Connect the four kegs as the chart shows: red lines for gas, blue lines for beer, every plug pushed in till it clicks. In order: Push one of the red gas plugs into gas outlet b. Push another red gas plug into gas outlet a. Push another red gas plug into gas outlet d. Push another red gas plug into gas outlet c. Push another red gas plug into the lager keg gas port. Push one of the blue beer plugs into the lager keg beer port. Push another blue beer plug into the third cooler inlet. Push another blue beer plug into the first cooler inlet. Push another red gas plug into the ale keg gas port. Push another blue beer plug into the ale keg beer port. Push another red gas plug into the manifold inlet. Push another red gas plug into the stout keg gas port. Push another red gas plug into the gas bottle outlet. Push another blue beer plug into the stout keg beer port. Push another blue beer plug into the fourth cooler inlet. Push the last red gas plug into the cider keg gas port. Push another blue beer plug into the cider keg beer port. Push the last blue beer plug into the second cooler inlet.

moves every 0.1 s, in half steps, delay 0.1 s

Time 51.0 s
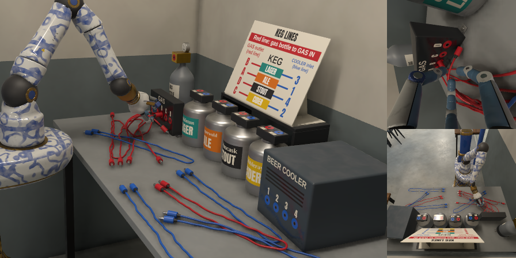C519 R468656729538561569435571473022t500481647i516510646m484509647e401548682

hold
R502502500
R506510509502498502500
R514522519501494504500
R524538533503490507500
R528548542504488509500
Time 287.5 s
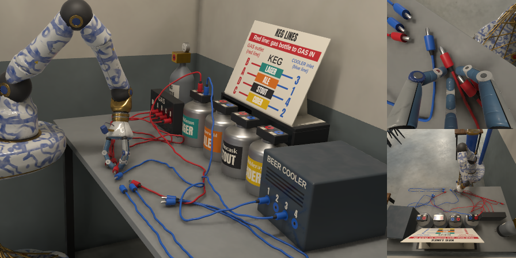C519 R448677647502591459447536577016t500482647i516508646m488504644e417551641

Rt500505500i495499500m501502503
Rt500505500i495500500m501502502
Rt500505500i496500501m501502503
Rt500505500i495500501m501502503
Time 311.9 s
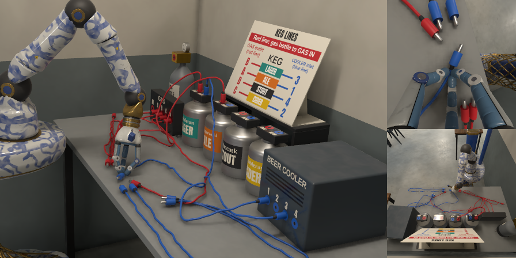C519 R454677635489592461405502532003t500486647i506503648m494505645e418551651

Rt500507497i490495493m505496497
Rt500510496i487493491m509494495
hold
R492512500
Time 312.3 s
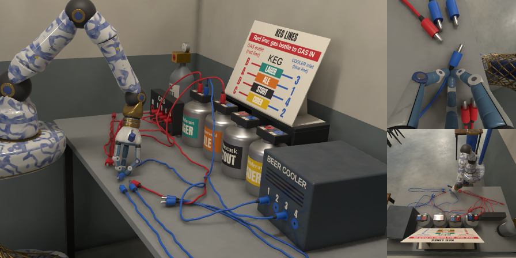C519 R454677635489592461405502532001t500487646i505503647m495504645e418551651

R492500500
R494478501
R497452504t500509496
R500432508500500502500t500506497i491495494m505496497
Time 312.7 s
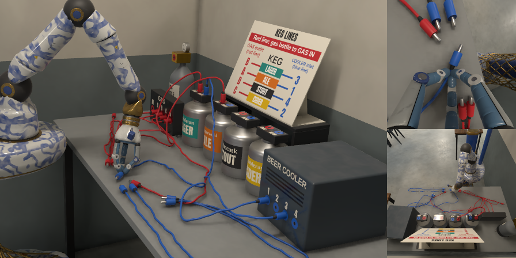C519 R453674636488592462405501532001t500488646i505503648m495504645e416550651

R504430511t500505498i492495495m504496498
R504446511t500506497i491494494m505496497
R502464509t500507497i489494493m506495496
R503484505i490494494m505496497
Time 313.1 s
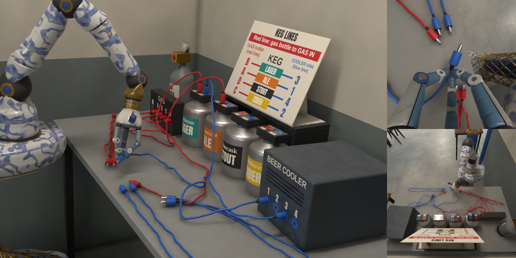C519 R453661638488591462405500532001t500487647i506503648m494504645e408543651

R502496502t500504498i493496496m502497498
hold
hold
hold
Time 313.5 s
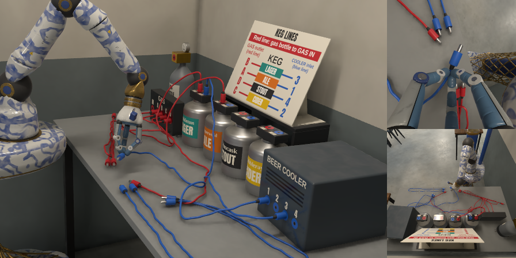C519 R454660638487591462405500532002t500487647i506503648m494504645e407543651

R500500500
R500498500
R505486503
R515472507
R537456518499510496500
R559444530498520491500
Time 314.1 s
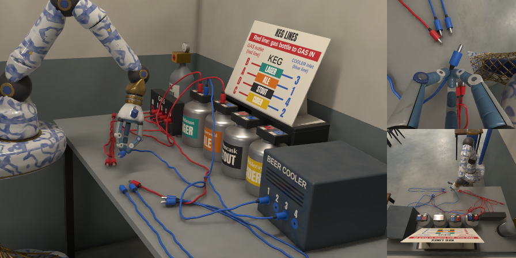C519 R455658639487591462405500532002t500487647i506503648m494504645e406542651

R575436542500530482500t500505498m504497498
R585436546502536468500t500506498i492495495m505497498
R589436546508540453500t500507497i490495494m506496497
R589440546514542442500t500508496i489494493m507495496
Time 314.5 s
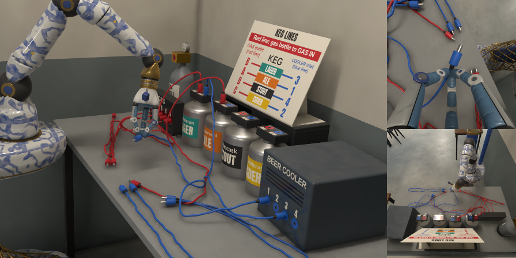C519 R470644647492593464414513550002t500487647i506503648m494504645e407543654

R583444543521540435500t500508496i488493492m508494495
R579448542528538432500t500509496i488493492m509494495
R574450539534534433500
R572452537537530436500
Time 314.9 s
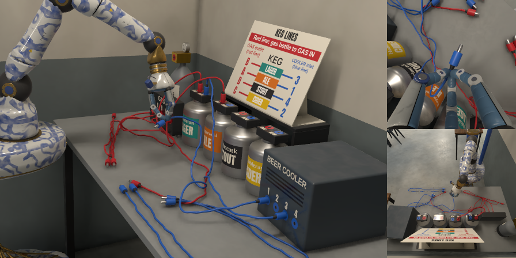C519 R489633656525593474444536575001t500488647i505503647m494504645e401539656

R573452535543526437500m509494494
R572452537547522438500i487493492
R571450535551518441500
R573446535552514443500t500508496
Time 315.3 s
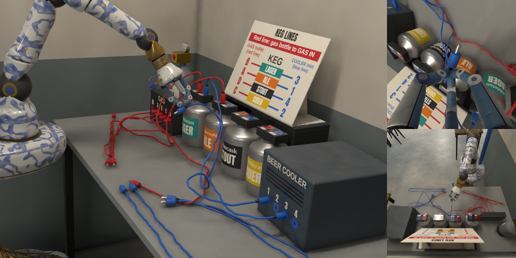C519 R506622665561579491477528593000t500489646i505502647m494503645e396537657

R575440533554508444500i487493492
R576434536550500447500
R583432535539492451500
R587446536525488456500
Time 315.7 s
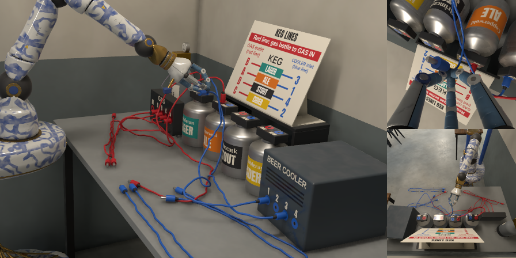C519 R522609673586550511489498599000t500491645i505501647m494502645e397538663

R571490531513490468500
R547530522506494481500
R522540511
R508534502
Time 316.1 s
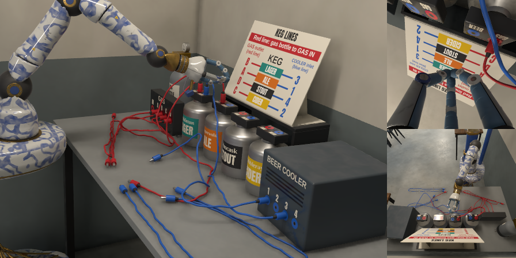C519 R537605680594528521481489598000t500491646i505501647m494502645e408545667

R500518500
Rt500501500i494498497m503500499
Rm502500499
Rt500501499i494498497m502499499
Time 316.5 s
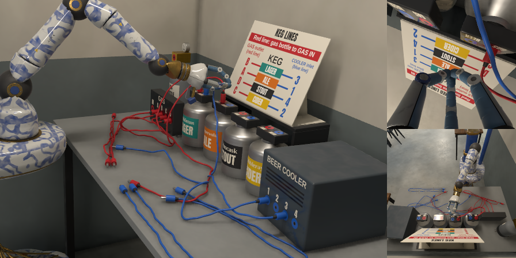C519 R538609680594527522481489598000t500491646i505501647m494502645e411547669

hold
hold
Ri495498497
hold
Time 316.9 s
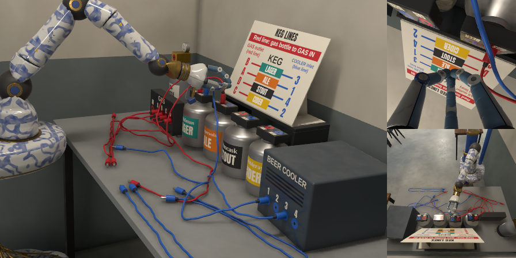C519 R538609680594527522481489598000t500490646i505502647m493503646e411547669

Rt500502501i499500499m502500501
Rt500496501i507505499m494504501
Rt500491500i512508499m490507500
Rt500491500
Ri507504500m494504500
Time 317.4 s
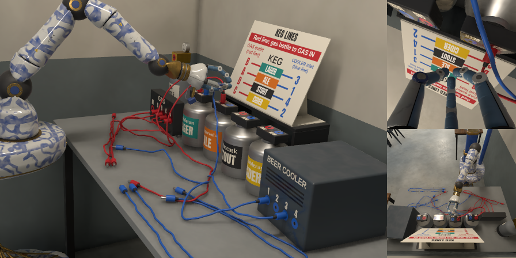C519 R538609680594527522481489598009t500486647i510505646m489506646e411547669

hold
Ri500501500
R496498499
R484492497
R465480493
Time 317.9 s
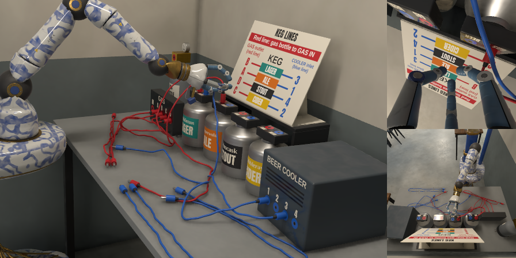C519 R538609680594527522481489598023t500481647i517510646m483510646e411547669

R438466485
R416458479500500502500
R398460477500498512500
R400472482500498522500
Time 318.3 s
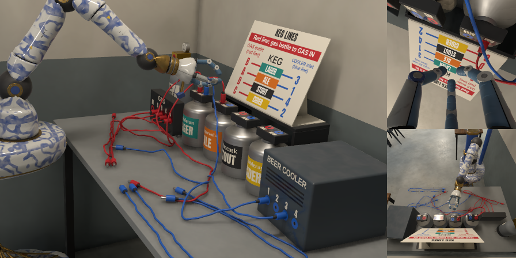C519 R526603677594527521481489598023t500481647i517510646m483510646e400539666

R421490488499498526500
R444506495499498526500
R456512497499498526500
R454512497499498526500
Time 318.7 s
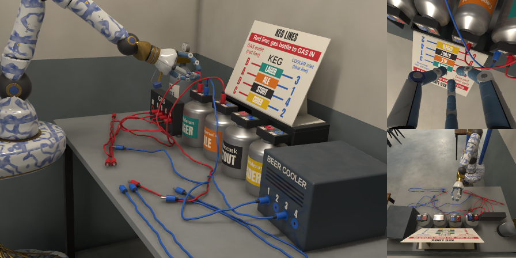C519 R509601675588541523482486597023t500481647i517510646m483510646e384532658

R458514498499498524500
R463518501498500522500
R469520502498500522500
R471520502499500524500
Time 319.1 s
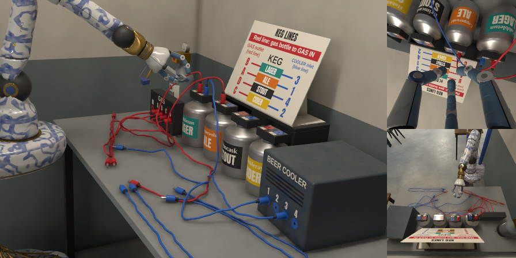C519 R500603674580556523483484597023t500481647i517510646m483510646e377531655

R471522502499500524500
R471522502497500524500
R462532509497500534500
R448548514496500550500
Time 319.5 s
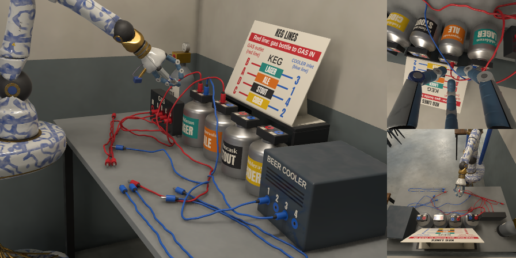C519 R493608675570568522486483597023t500481647i517510646m483510646e376530656

R439560520494502562500e532508525
R438562524491504565500e548514536
R441564529491502565500e560520545
R443568531491502565500
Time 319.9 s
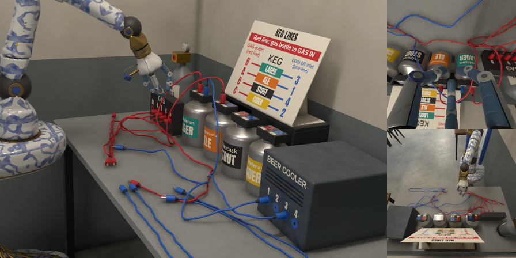C519 R480620679539590518494483598023t500481647i517510646m483510646e381532660

R440572535491504565500
R438576536489504565500e579546575
R433580538489502563500e573558594
R429584539489502557500e562566598
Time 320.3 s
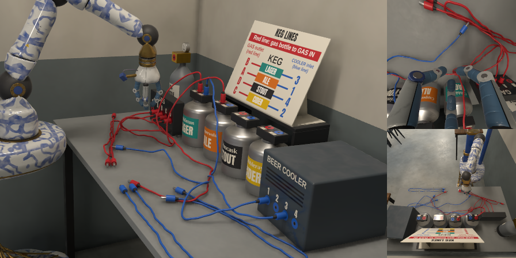C519 R468632684501599512503488599023t500481647i517510646m483510646e396539672

R437582528491502545500e550562575
R454578517494502531500e543552548
R474564507496500518500
R489544502
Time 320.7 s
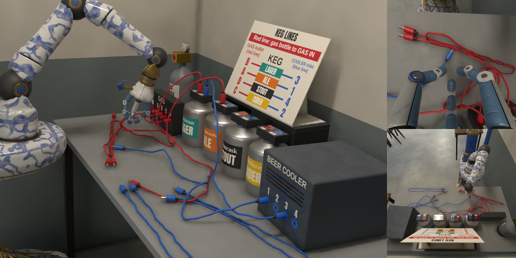C519 R453651691463593504508499600023t500481647i517510646m483510646e406551687

R498522502
hold
R500502500500500500500
hold
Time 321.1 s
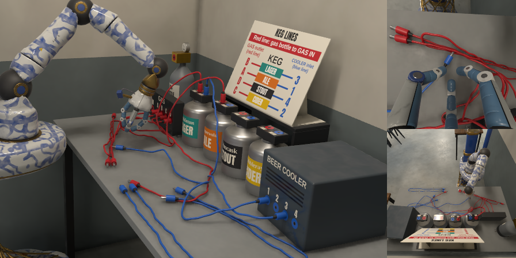C519 R452657691460592503507500600023t500481647i517510646m483510646e409554689

hold
R500508498500502500500
R501524496500504500500
R503546495500508498500
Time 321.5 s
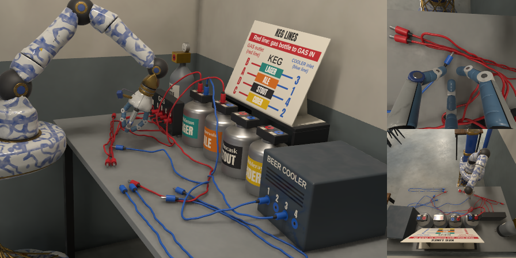C519 R452658691460592503508500600023t500481647i517510646m483510646e410554689

R502566492500512498500
R502568492500512498500
R501558496
R500542500
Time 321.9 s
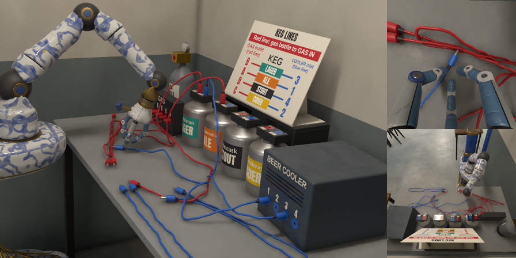C519 R452669690460592506514500599023t500481647i517510646m483510646e414560691

R500530500
R500520500
R500514500
R498510500m495501503
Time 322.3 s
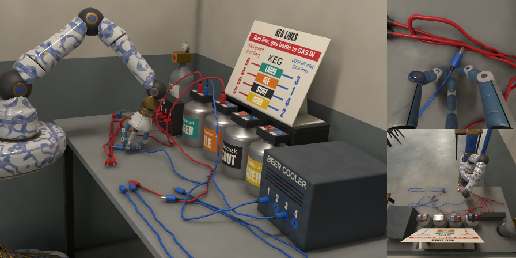C519 R452677689461592507516500599020t500481647i517510646m487509644e417563692

R498510500m494501504
Rt500501500i499499500m494501503
Rt500504499i495497498m499499501
R498510500500500500500t500507497i491494496m503496499
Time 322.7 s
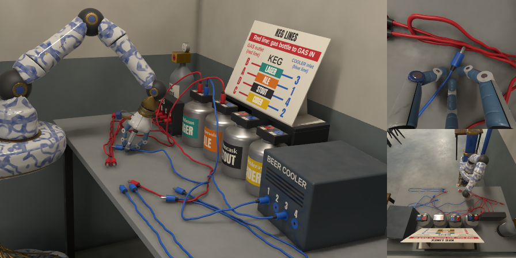C519 R452677689462592506516500599019t500481646i517510646m488508644e417563692

Rt500508497i491494495m504496498
Rt500506498i493496497m503496499
R500502502m502498499
R500496502t500504499
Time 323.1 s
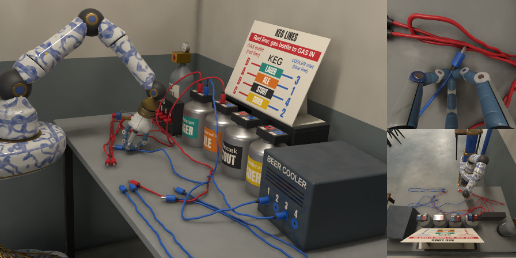C519 R452678689462592506516500599007t500487644i509506643m491506642e417564692

R500484502i496497498m503497498
R502460500i498498499m502498499
R504440499t500501500i501500501m499500501e481468484
R509428498i503500501m497501502
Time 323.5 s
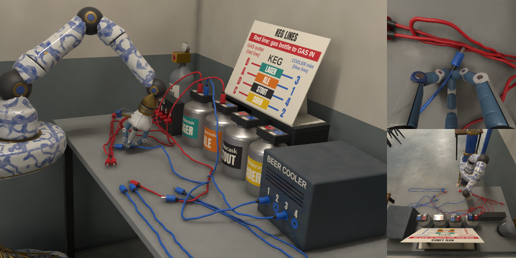C519 R452674689462592506516500599005t500487645i507505643m492505642e416562692

R513428496i502500501m499500501
R511446498t500503499i499499500m501498500
R506466499t500504499i497498499m503498499
R504484499t500503499i498499500m501498500
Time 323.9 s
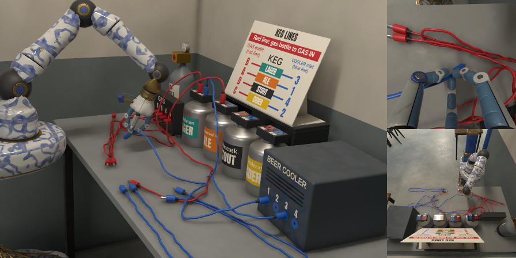C519 R454660689462592506516500599007t500487645i509505644m491506644e411555689

Rt500501500i501500501m499500501
Rt500501500m499499501
Rm500499500
R500500500t500503499
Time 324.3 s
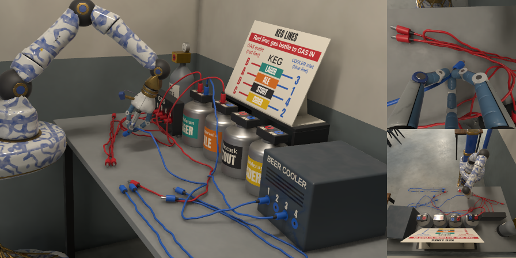C519 R455658689462592506516500599006t500487646i508504644m491506644e411555688

hold
hold
Ri499500500
hold
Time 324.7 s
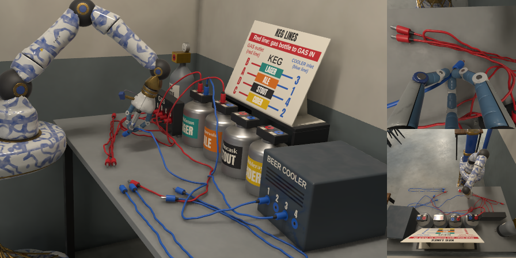C519 R455658689462592506516500599006t500488646i508504644m491506644e411555688

hold
hold
R504500493
R510502482
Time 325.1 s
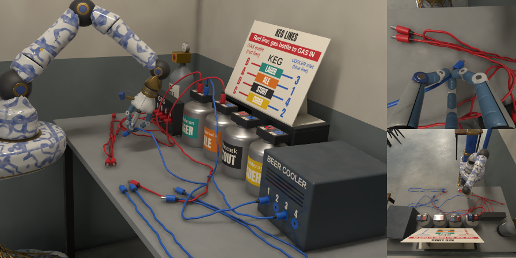C519 R455658689462592506516500599005t500488646i507504644m491506644e411555688

R519512465
R524524454
R523544456
R517560465m501498500
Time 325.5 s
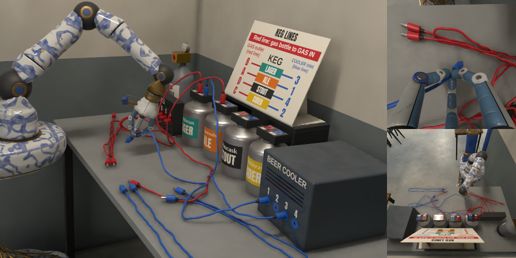C519 R458661682461592506516500599005t500488646i507504644m491507644e415557687

R510562480t500503499
R506554489i498499499m503497499
R503538495t500505498i497498498m504497498
R502522498t500503499i499500500m501498500
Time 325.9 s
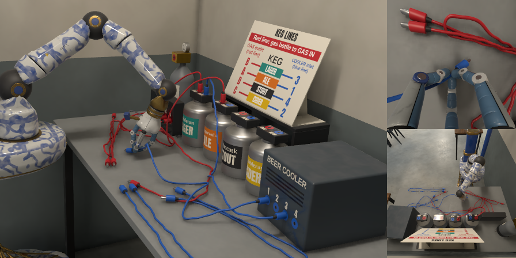C519 R461674677461592506516500599005t500488646i507504644m492506645e422565686

R500510500
R498504502
Rt500503499i499500500m503498498
Rt500504499i499499500m504497498
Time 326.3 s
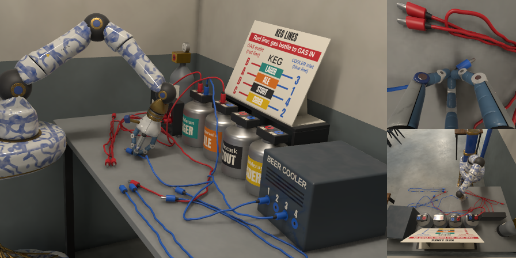C519 R461676677461592506516500599003t500489646i506503643m491506645e423567687

Rt500504498i498499499m505497497
Rt500503498i499499499m503498498
Rt500495499i506504501m495502500
Rt500486501i515509503m487507502
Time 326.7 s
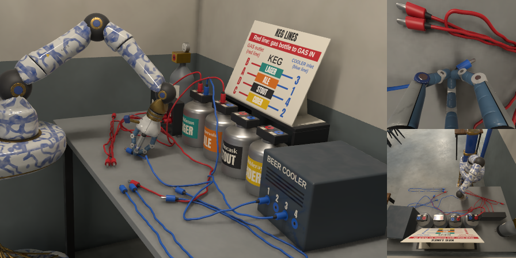C519 R461676677461592506516500599001t500490645i506503643m493505644e423567687

Rt500483502i518511504m484509503
Rt500484502i517510503
Rt500490500i511506501m491505501
Rt500494500i508504501m492504501
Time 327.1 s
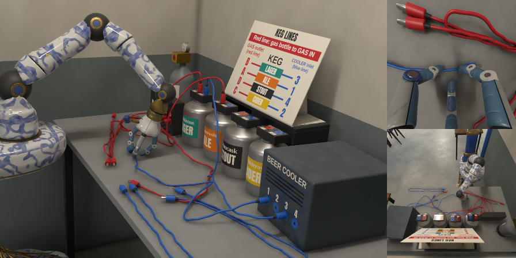C519 R461676677461592506516500599032t500474647i521512646m482511646e423566687

Ri505503501m492504502
R500498500m491504502
R502490500m491504502e498492491
R502478500t500501500i500501500m491504502
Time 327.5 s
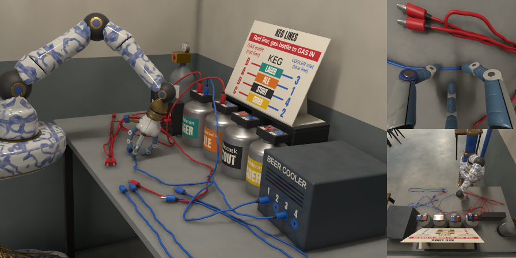C519 R461675677461592506516500599045t500468647i528516647m477513646e423566687

R500460498t500503500i497499500m496502501
R498446500t500504500i496498500m502499500
R498438500m504498500
R500438500t500501500
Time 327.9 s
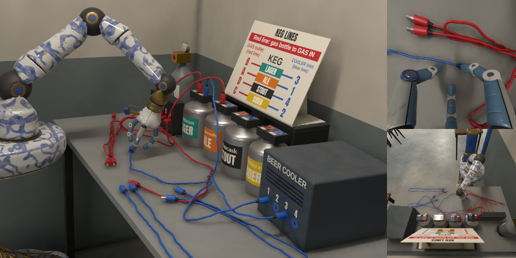C519 R461668677462592506516500599046t500470647i526515647m471516647e420562685

R500446500
R500458500
R500472500m501500500
R500486500
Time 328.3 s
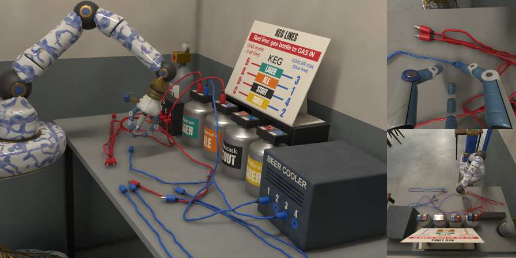C519 R461657677462592506516500599041t500472647i525514647m475514647e416557684

R500494500
hold
hold
hold
R498498500498510498500t500505500i495497500m505497500
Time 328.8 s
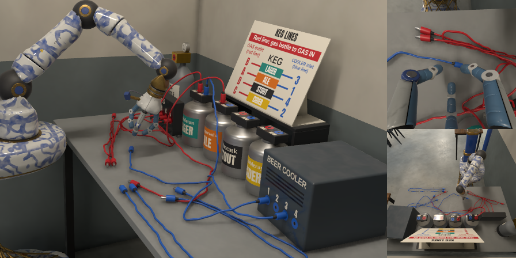C519 R461655677462592506516500599041t500472647i525514647m475514647e415556684

R494494501497522495500
R490488500493540493500t500505500i495497500m505497500
R487484502492558490500t500505500i495497500m505497500
R487484502492574490500t500503499i496498498m504498498
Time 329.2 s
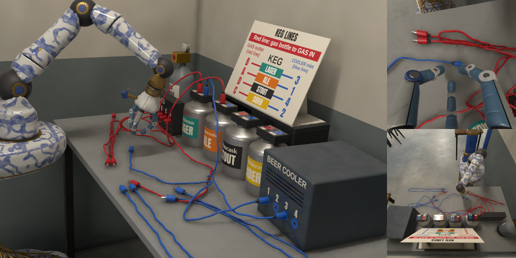C519 R460654677466593510531502595031t500476647i520512647m480512647e412553684

R488484500493580493500t500506497i492495496m508495496
R488486500497582493500t500501499i498499499m502499499e458466487
R485486501499584496500t500503500i496498499m504498499e456466483
R486492499502584498500t500505499i494497498m506497498
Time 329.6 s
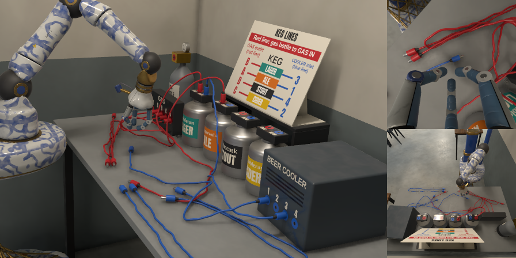C519 R458651678481596520577502564018t500482645i514508645m486508645e403546683

R490502500506580499500t500507498i492495496m508495496
R494518501506562499500t500497501i504502502m496502502
R496530499506542501500
R498532500504522501500
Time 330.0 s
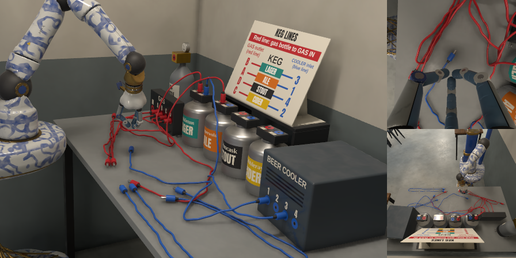C519 R456651678496595530599500513007t500486644i509505643m491505643e397542680

R500526500
R498514500t500500501
hold
R500500500
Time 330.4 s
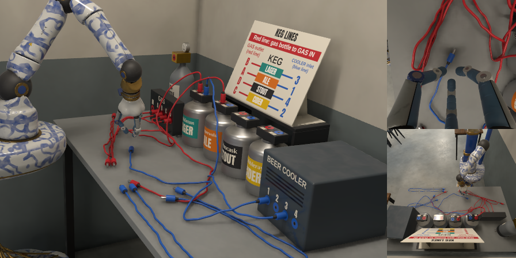C519 R456657678499595532600500503021t500481646i516509646m484509646e399544681

hold
R500502500
R500512500
R502526500500498500500
R502546500
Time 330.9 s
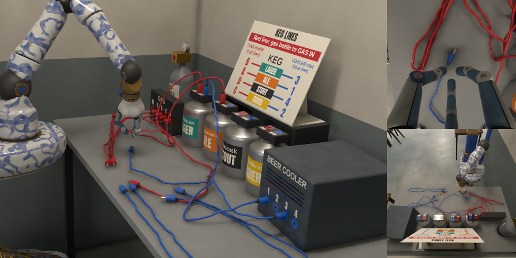C519 R456657678499595532600500503021t500481647i516509646m484509646e400544682

R502560500500498500500
R500562500500496500500
R500554498
R500540500
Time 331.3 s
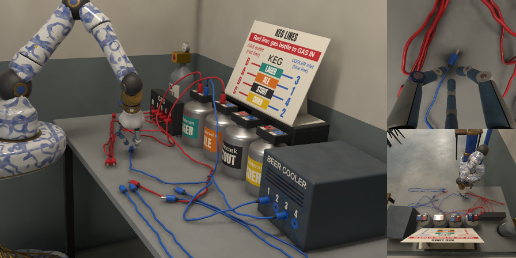C519 R456668678498595532600500505021t500481647i516509646m484509646e408550684

R500530500
R500522500
R500516500
R498512500
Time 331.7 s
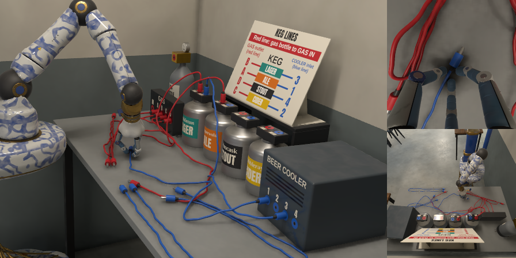C519 R456676678498595531600500506021t500481647i516509646m485509646e412554685

R498512502m497501502
Rm495502503
Rm493502504
Rt500499500m492502504
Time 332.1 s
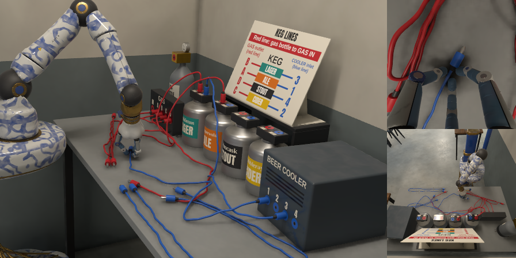C519 R456677678498595531600500506018t500482646i516509646m488509644e413555685

hold
Rt500502500i498499500m495501504
Rt500504500i496498500m498499503
Rm499499503
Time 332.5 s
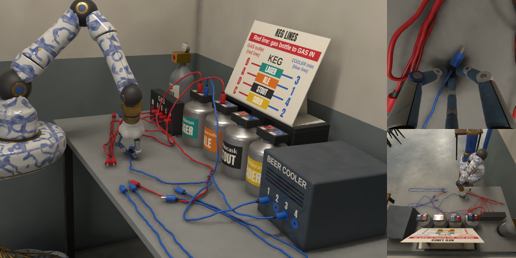C519 R456677678498595531600500506018t500482646i516509646m488508644e413555685

Rt500504500i496498500m499499502
Rt500503500i496498500m500499502
Rt500503501i496498500m500498502
Rt500504501i496497500
